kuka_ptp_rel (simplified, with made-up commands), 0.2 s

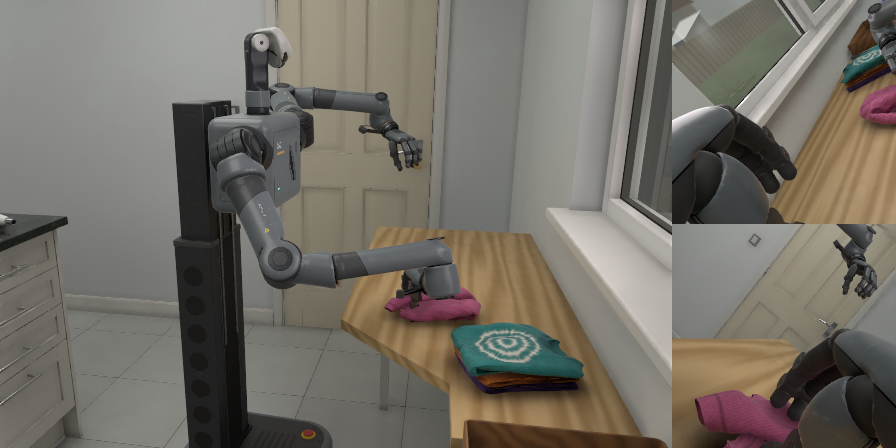R joints 26 29 -19 81 105 -94 -84, 486 -91 57, -19 49 -85, -32 79 52, 28, tips 17 25 124, 26 69 124, 6 69 124, -15 70 121. L joints 87 140 -94 117 158 -55 -70, 391 452 307, 25 -23 -94, -69 64 -34, 35, tips 16 -21 124, 26 -73 125, 6 -73 125, -15 -73 121. Torso joints 678. Base. Camera 626 -1461 614, -23 94 -26, 97 24 0

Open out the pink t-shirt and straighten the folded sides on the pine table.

R: PTP_REL {A1 0.04, A2 -0.10, A3 -0.08, A4 -0.01, A5 -0.07, A6 0.09, A7 0.03}
R: GRIP(22.9)
R: SET_thumb({thumb_x 0.2, thumb_y 6.6, thumb_z -1.0})
R: SET_index({index_x -0.1, index_y -2.4, index_z 0.0})
R: SET_middle({middle_x 0.0, middle_y -1.5, middle_z 0.0})
R: SET_ring({ring_x 1.1, ring_y -6.4, ring_z -0.1})
L: GRIP(35.2)
